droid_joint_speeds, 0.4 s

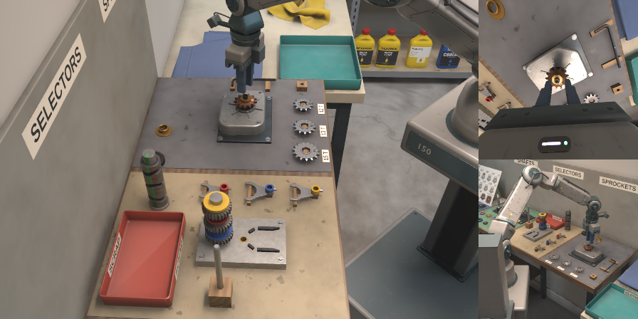R joints 23 50 -52 92 46 61 159, 369 -463 110, 3 1 -100, -93 -37 -3, 26. Torso joints 562. Base. Camera 994 284 809, -45 -56 -70, -77 64 -2

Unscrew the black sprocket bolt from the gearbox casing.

[-0.03, 0.05, 0.01, 0.00, 0.01, -0.03, 0.05, 0.76, 0.000, 0.000, 0.000, 0.000]
